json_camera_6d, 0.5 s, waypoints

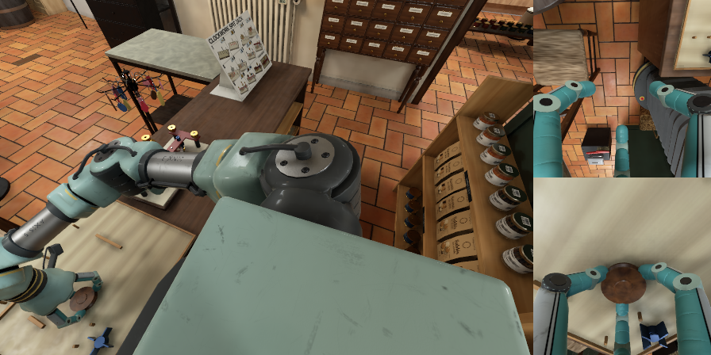R -470 307 551, 0 60 80, 98 17 -12, 46, tips 0 -28 146, 27 16 146, -29 17 146. L -476 460 142, 0 60 80, -10 -79 60, 75, tips 0 46 146, 39 -23 147, -40 -23 146. Base. Head -71 53. Camera 649, 0 -60 -80
{"right": {"position": [-0.470, 0.307, 0.551], "rotation": [0.208, -0.781, 0.588, 0.978, 0.168, -0.122], "gripper": 0.046, "thumb": [0.000, -0.028, 0.146], "index": [0.027, 0.016, 0.146], "middle": [-0.029, 0.017, 0.146]}, "left": {"position": [-0.476, 0.460, 0.142], "rotation": [-0.995, 0.078, -0.062, -0.100, -0.794, 0.600], "gripper": 0.075, "thumb": [0.000, 0.046, 0.146], "index": [0.039, -0.023, 0.147], "middle": [-0.040, -0.023, 0.146]}, "base": [0.000, 0.000, 0.000], "head": [-1.239, 0.925]}

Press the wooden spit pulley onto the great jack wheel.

{"right": {"position": [-0.468, 0.265, 0.513], "rotation": [0.222, -0.777, 0.589, 0.975, 0.178, -0.132], "gripper": 0.031, "thumb": [0.000, -0.008, 0.137], "index": [0.001, 0.001, 0.133], "middle": [-0.002, 0.002, 0.133]}, "left": {"position": [-0.476, 0.460, 0.142], "rotation": [-0.995, 0.078, -0.063, -0.100, -0.794, 0.600], "gripper": 0.076, "thumb": [0.000, 0.046, 0.146], "index": [0.039, -0.022, 0.147], "middle": [-0.040, -0.023, 0.146]}, "base": [0.000, 0.000, 0.000], "head": [-1.239, 0.925]}
